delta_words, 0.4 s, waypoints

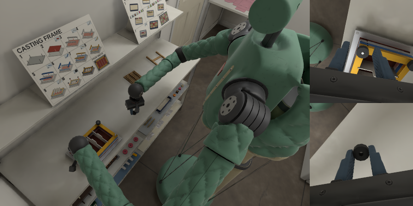R -6 1110 805, 0 100 1, -91 0 -42, 28. L -239 1095 437, 1 100 0, -87 1 50, 45. Base. Camera 2027, 9 78 62, 99 -12 0

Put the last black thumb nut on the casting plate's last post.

R left 59 up 6 near 88 ccw 41 close 9 B500500500
